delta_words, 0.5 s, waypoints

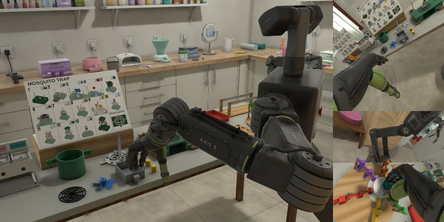R 589 520 1613, 1 100 0, -21 0 -98, 27, tips 16 27 124, 21 69 126, 3 69 125, -13 64 121, -28 65 110. L -49 427 723, 0 100 0, 64 0 -76, 96, tips 15 12 123, 21 -106 124, 4 -106 125, -13 -107 122, -28 -104 102. Base. Camera 646, -1 33 94, 100 2 0

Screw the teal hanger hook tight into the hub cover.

R down 1 near 1 tipaway 1 cw 55 close 15t502526491i499481495m501491497r500498500l500498500 L right 0 tipaway 0 B500500500
